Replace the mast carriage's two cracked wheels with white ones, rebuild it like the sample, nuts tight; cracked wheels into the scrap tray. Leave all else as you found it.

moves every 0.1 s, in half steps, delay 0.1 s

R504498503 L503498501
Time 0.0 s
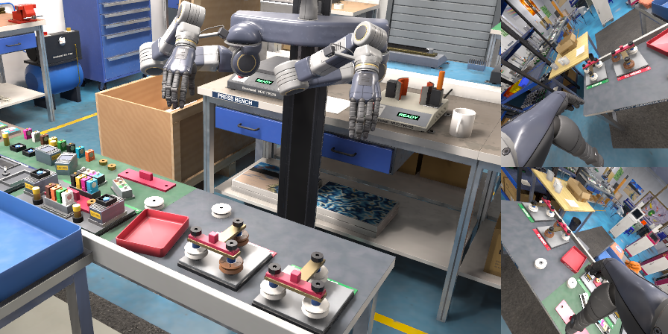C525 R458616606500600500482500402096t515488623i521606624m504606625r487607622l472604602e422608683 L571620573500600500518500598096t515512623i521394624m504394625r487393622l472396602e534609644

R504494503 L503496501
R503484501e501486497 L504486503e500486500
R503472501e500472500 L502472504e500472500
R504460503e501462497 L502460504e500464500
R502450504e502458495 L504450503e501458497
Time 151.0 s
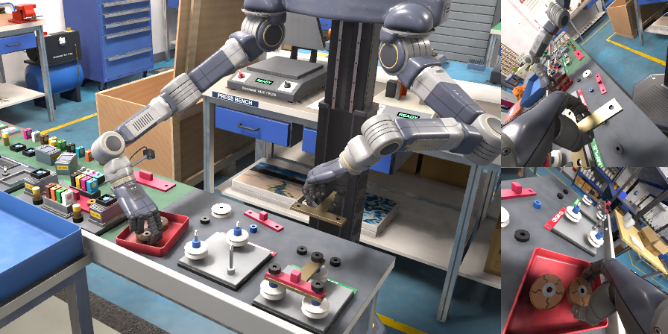C525 R441681529500600500574500433047t515514624i524577625m506575625r489543556l478542551e455614610 L548649516500600500585500447022t515472624i524435625m506434625r490457556l478458551e637610530

Rt500498500i500503500m500503500
Rt500497500i500504500m500504500
Rt500495500i500506500m500509500r500499502l500499501
Rt500497500m500507500r500498506l501498505
Rl500499503
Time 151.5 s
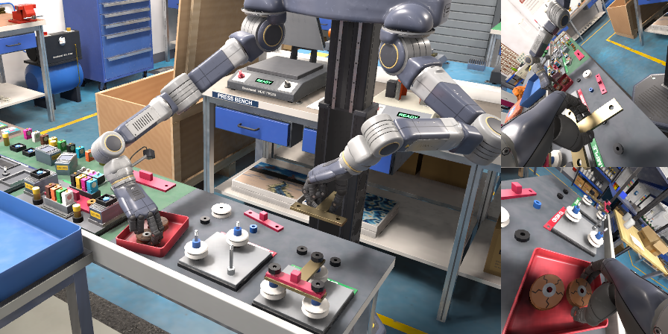C525 R441681529500600500574500433060t515509624i524583625m506583625r490541558l478541552e455614610 L548649516500600500585500447022t515472624i524435625m506434625r490457556l478458551e637610530

Rr501498504l501498505 Lt501477492i498512496
Rr500500505l500500503
R502488503
R500468504l500500502
R502454506r500500502
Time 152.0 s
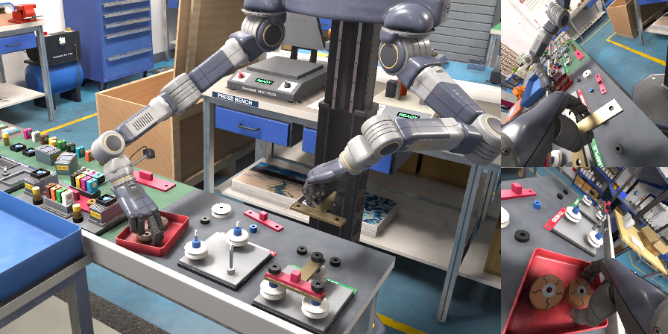C525 R441679529500600500574500433061t515509624i524584625m506584625r490540565l478540557e454614611 L548649516500600500585500447022t514472624i524435625m506434625r490457556l478458551e637610530

R507452507
R522460519500504500500l501500501
R540474537500508500500e492524562
R559488553502514499500l501500501e500538583
R575498566502520499500l500499501e517552595 Lt503477492m500512495
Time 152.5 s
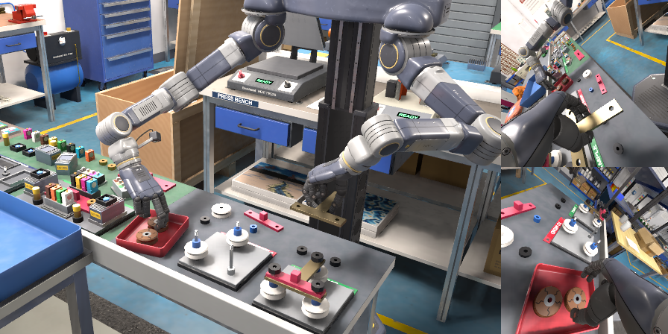C525 R447670535499600500571500429061t515509624i524584625m506584625r490540566l479540559e452618626 L548649516500600501585500447022t514472624i524435625m506434625r490457556l478458551e637610530

R585502574500522500500e536560598
R589504574499524498500e551560593
R588508572499524498500e563558585
R585508572500522500500
R579508566502520499500
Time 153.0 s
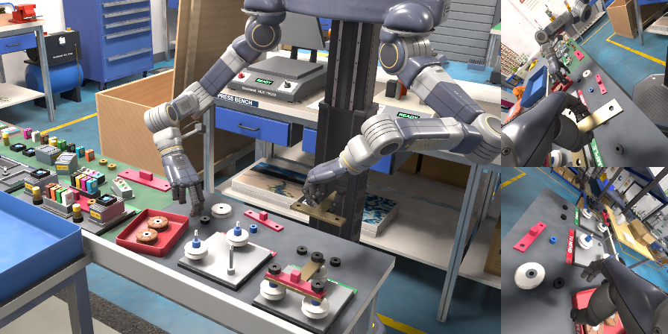C525 R472672556500600499552500414061t515509624i524584625m506584625r490540566l478539560e468635652 L548649517500600500585500447022t514472624i524435625m506434625r490457556l478458551e637610530

R568508556502516499500
R552510545500512500500e566524541
R538514535500508500500e546510532
R524512523502504499500e526504519
Lt504477492
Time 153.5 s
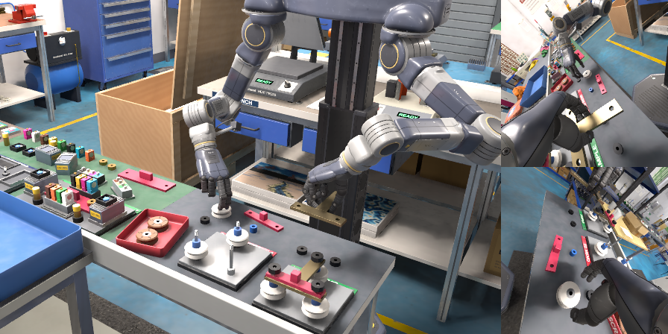C525 R485674566500600499542499409061t515509624i524584625m506584625r490540566l478539560e484641663 L548649516500600500585500447022t514472624i524435625m506434625r490457556l478458551e637610530

hold
hold
hold
hold
R500500504
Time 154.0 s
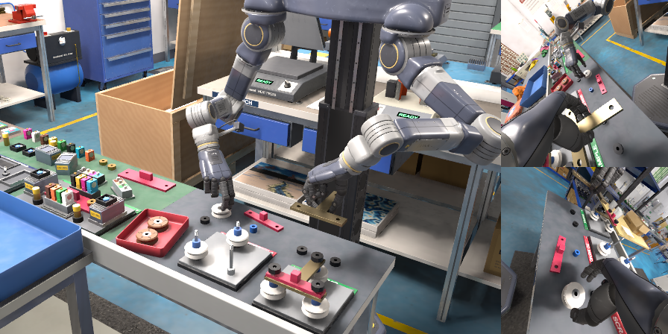C525 R485675567500600500542500409061t515509624i524584625m506584625r490540566l478539560e484641663 L548649516500600500585500447022t515472624i524435625m506435625r490457556l478458551e637610530

hold
R499500503
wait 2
R500516500
R500532500
R500534500
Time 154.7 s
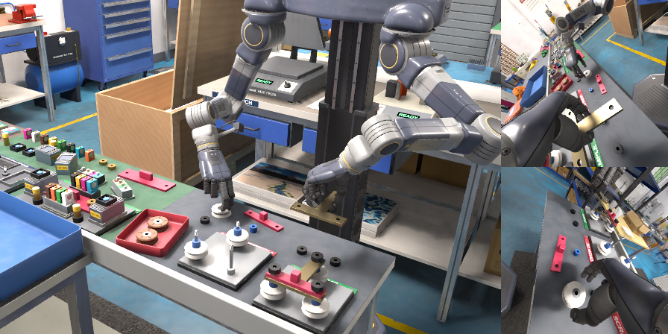C525 R485677567500600500542500409061t515509624i524584625m506584625r490540566l478539560e485642664 L548649516500600500585500447022t515472624i524435625m506435625r490457556l478458551e637610530

R500528500
R501516502
hold
hold
Rt500505500i499496500m500496500
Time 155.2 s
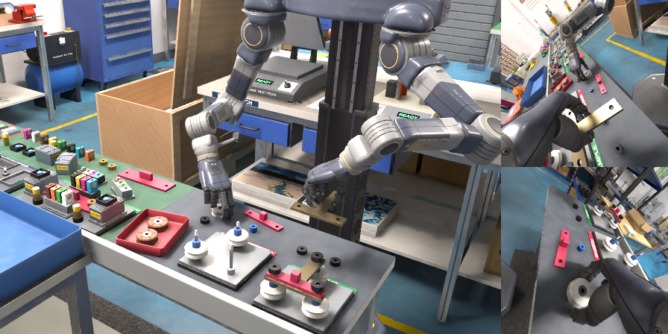C525 R485682567500600500542500409061t515509624i524584625m506584625r490540566l478539560e486642664 L548649516500600500585500447022t515472624i524435625m506435625r490457556l478458551e637610530

Rt500506500i499495500m500495500
Ri500495500m500495500
Rt500504500i500495500m500495500
Rt500504500i500495500m500495500
Rt500499500i500499500m500495500
Rt499500500m500499500
